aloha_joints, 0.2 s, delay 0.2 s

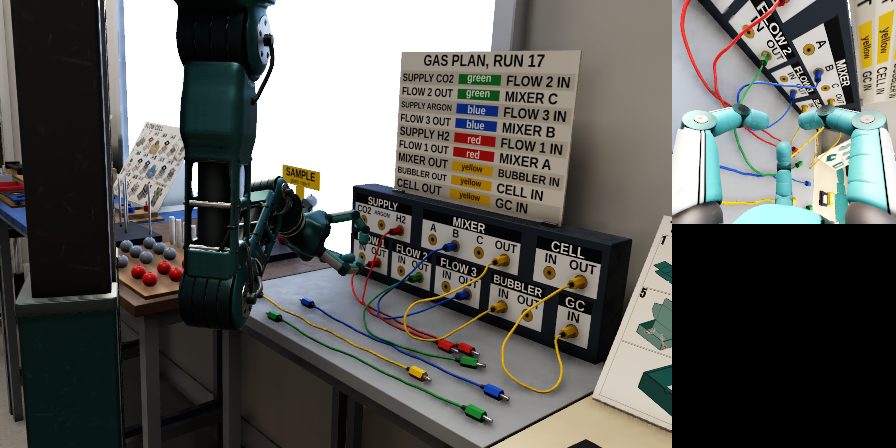R joints -62 -12 130 -15 -71 97, 377 241 123, 92 -1 -40, 22 -83 52, 37, tips 0 -27 136, 23 13 136, -23 13 136. Torso joints 725. Base. Camera -50 -882 456, 31 93 -22, 95 -31 3
[-1.074, -0.205, 2.275, -0.265, -1.234, 1.688, 0.25, 0.000, -0.027, 0.136, 0.023, 0.013, 0.136, -0.023, 0.013, 0.136, 0.725, 0.000, 0.000, 0.000]

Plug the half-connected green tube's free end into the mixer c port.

[-0.587, -0.305, 2.488, 0.157, -1.430, 1.411, 0.25, 0.000, -0.027, 0.136, 0.023, 0.014, 0.136, -0.023, 0.014, 0.137, 0.725, 0.000, 0.000, 0.000]
